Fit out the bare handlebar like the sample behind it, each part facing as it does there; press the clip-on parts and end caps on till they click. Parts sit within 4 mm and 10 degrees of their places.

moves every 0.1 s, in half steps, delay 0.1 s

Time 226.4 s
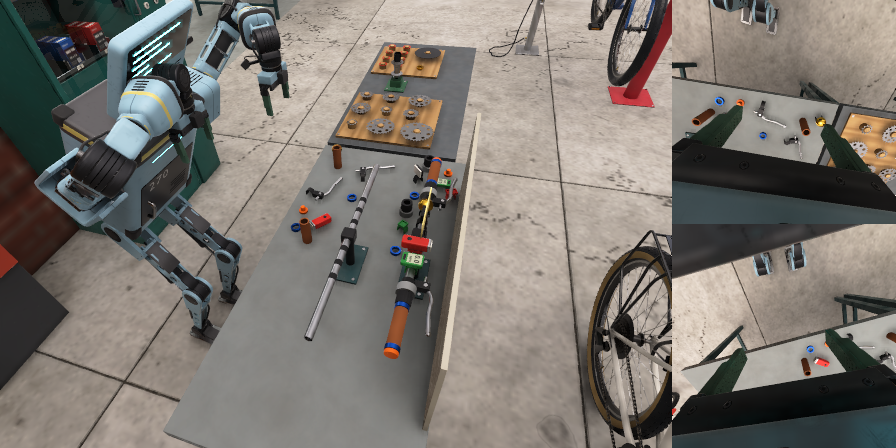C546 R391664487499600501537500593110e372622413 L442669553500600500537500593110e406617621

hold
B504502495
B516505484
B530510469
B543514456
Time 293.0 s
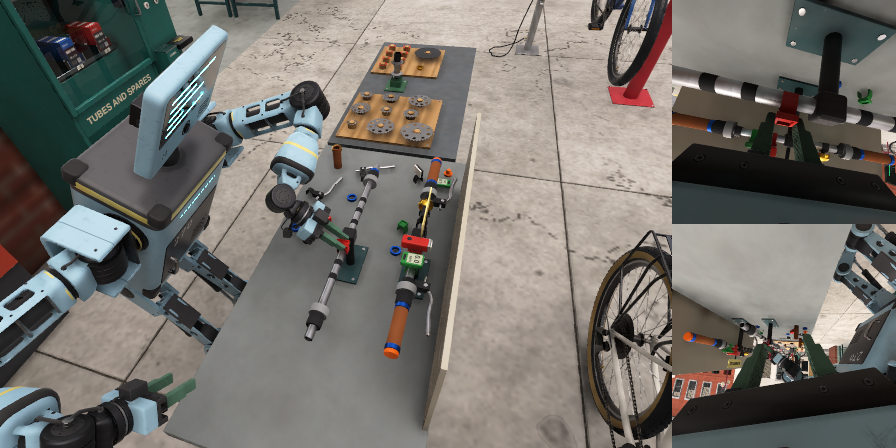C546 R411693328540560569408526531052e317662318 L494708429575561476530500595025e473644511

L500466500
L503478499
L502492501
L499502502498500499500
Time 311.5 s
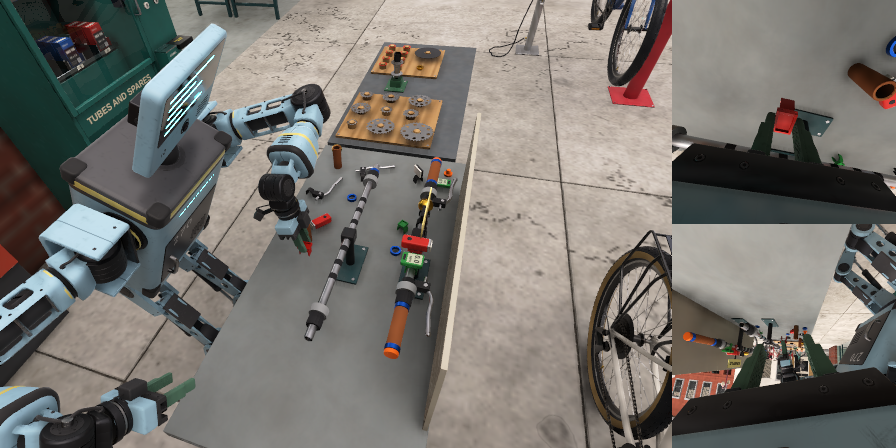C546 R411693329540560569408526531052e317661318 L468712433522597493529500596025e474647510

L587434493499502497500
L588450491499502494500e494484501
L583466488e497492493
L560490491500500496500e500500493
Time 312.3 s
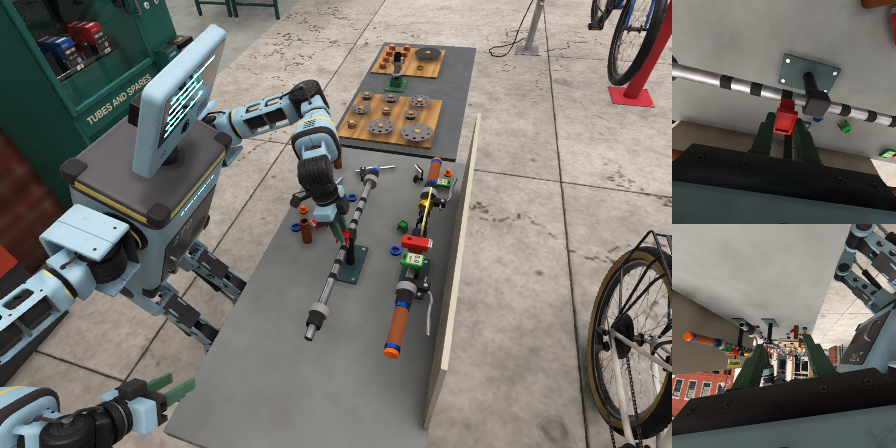C546 R411693329540560569408526531052e317661318 L493701430525597492530500595025e473644511

L500504500
hold
hold
L500516500
L499532497
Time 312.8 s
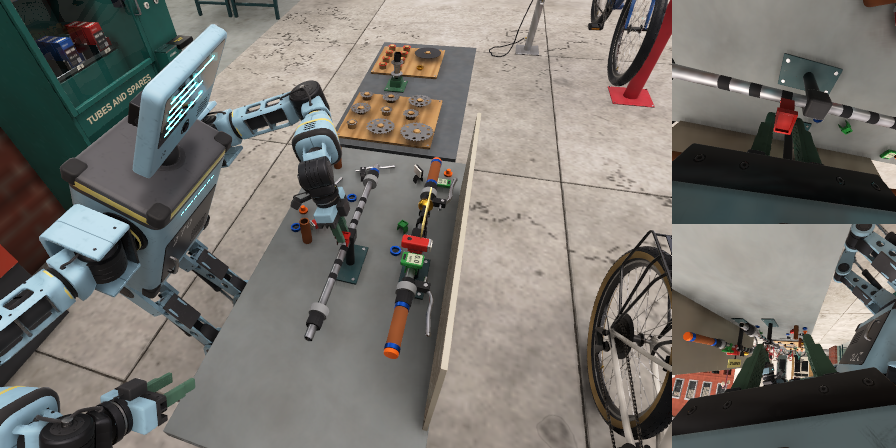C546 R411693329540560569408526531052e317661318 L494702430525596492530500595025e473644511

L501536498
L500532500
L499526502
L500520500
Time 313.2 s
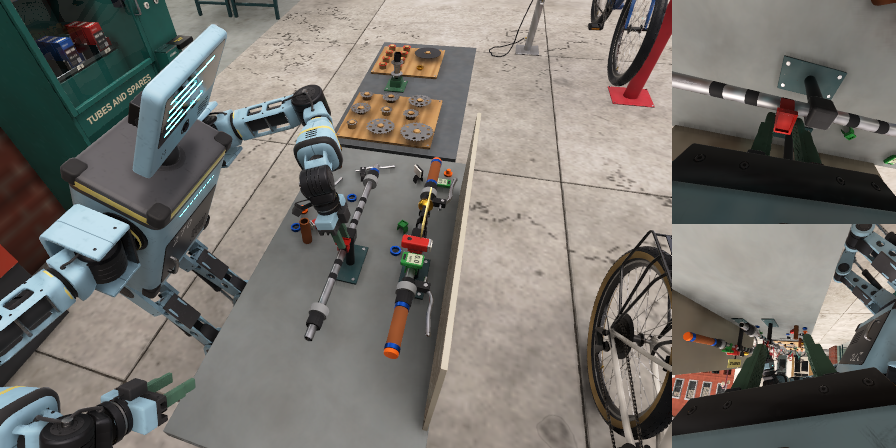C546 R411693329540560569408526531052e317661318 L493709430525596492530500595025e474648511

L500520500
L501524498
L503526499
L503534499502502501500
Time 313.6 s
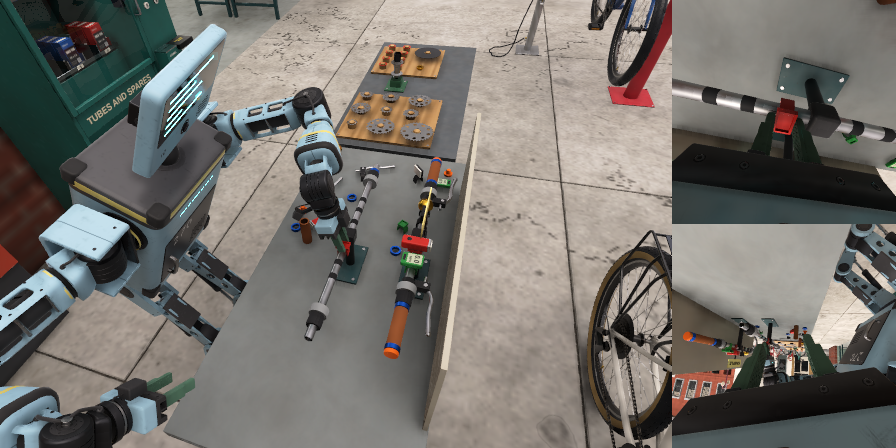C546 R411692329540560569408526531052e317661318 L493712430526596492530500595025e474650511

hold
L503534499
hold
hold
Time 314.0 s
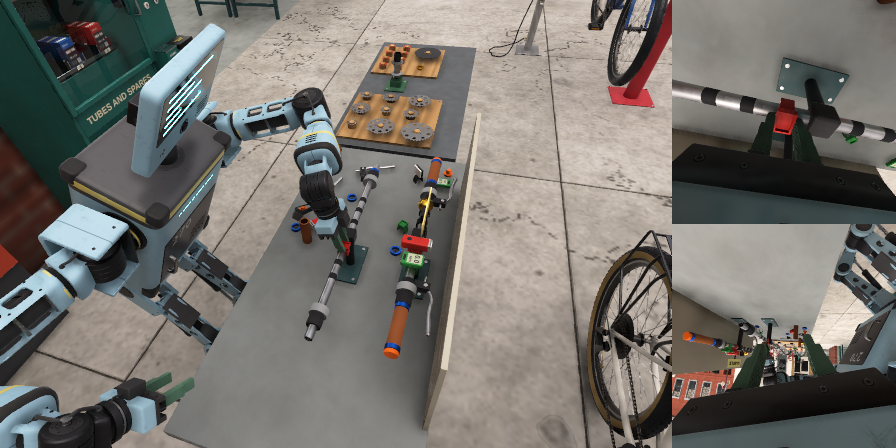C546 R411693329540560569408526531052e317661318 L493712430526596492531500595025e474650510

L502516501
L500502500500500500515
L500500500
L500498500
hold
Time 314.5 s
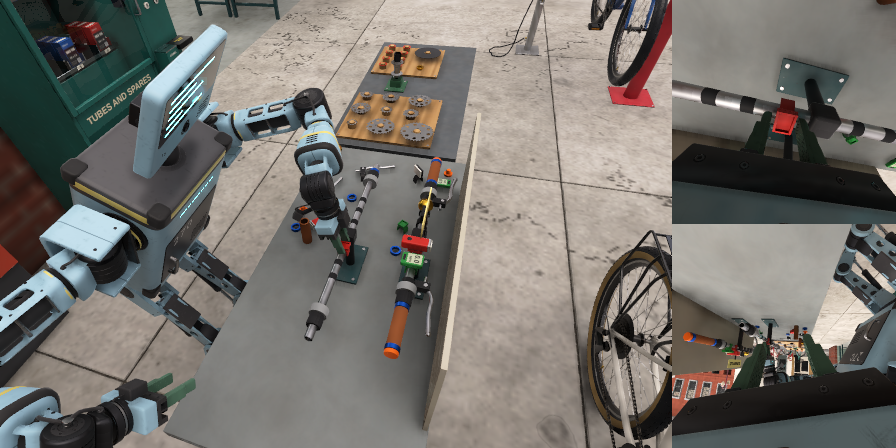C546 R411693328540560569408526531052e317661318 L493713430525596492530500595040e474650511

hold
hold
L491488504
L479476508
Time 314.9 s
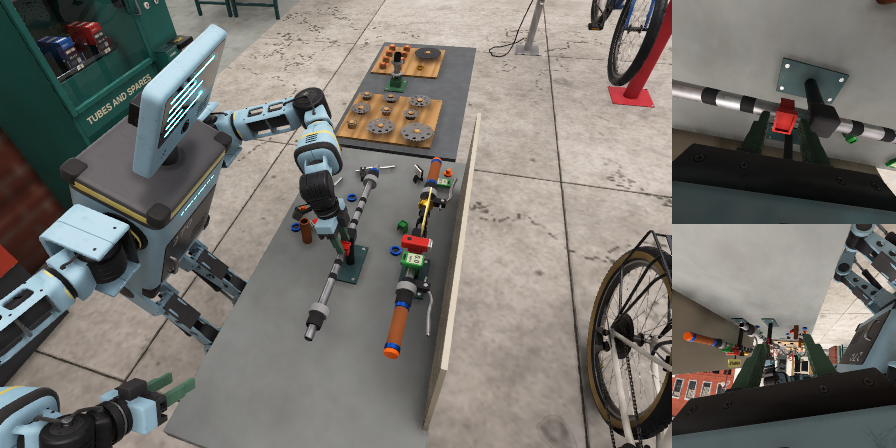C546 R411693329540560569408526531052e317661318 L493712430526596492531500595040e474650511

L467464519498492503500
L460464534497484508500
L461478558497474512500e491480551
L466498578498466515514
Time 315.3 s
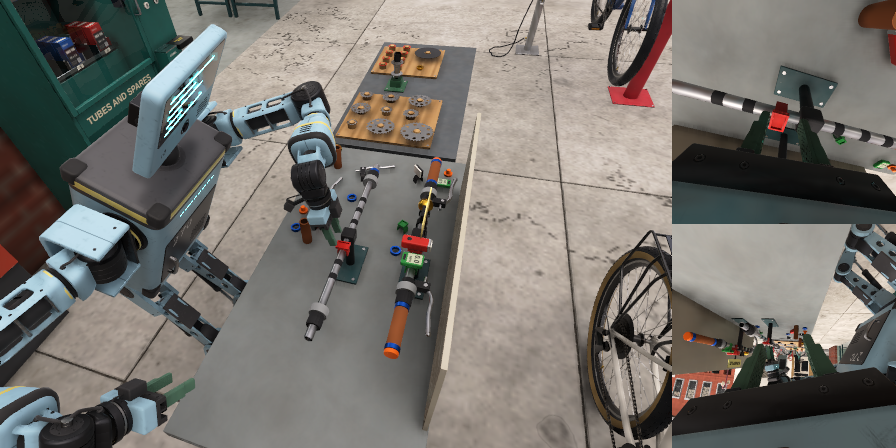C546 R411693328540560569408526531052e317661318 L487705434524597492525502597040e473646516

L471520591498460515500
L474536595498460515500
L476548596499462516500
L478554592499462516500
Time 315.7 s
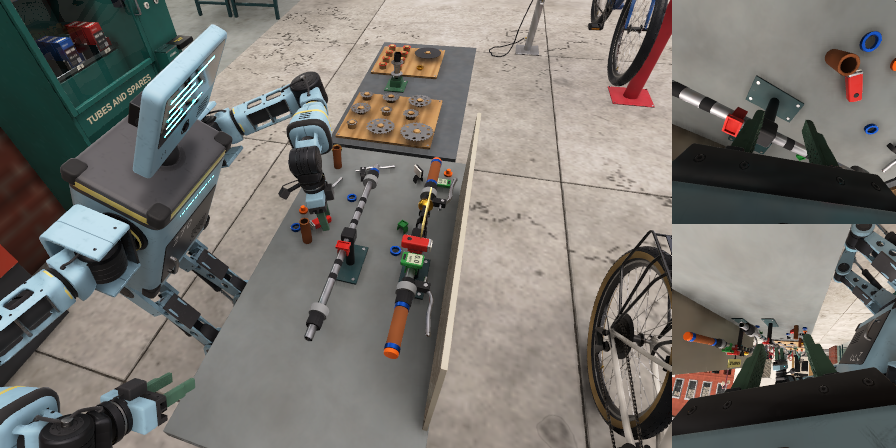C546 R411693329540560569408526531052e317661318 L480709452515599495497505600054e471647532

L477556589499462513500e475528581
L478558588501464510500
L481560587501464510500
L485562580503464511500
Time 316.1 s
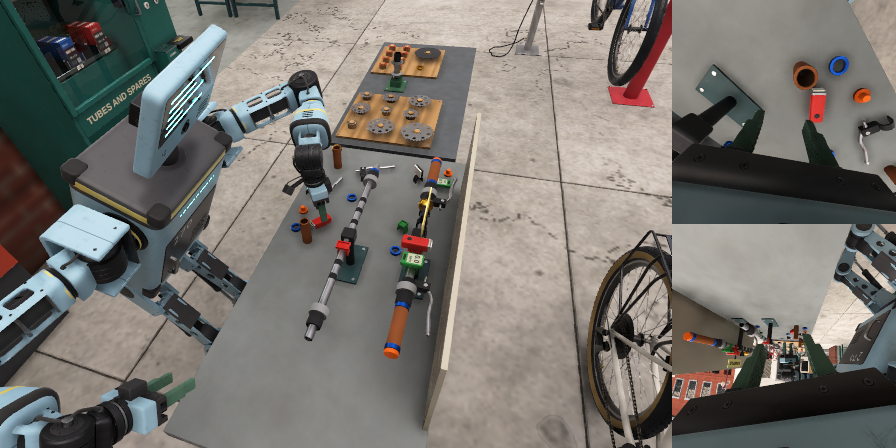C546 R411693329540560569408526531052e317661318 L475720472506600498469504595054e466654550

L490560562502470508500
L492554540503480507500
L494542520502488504500
L500528507
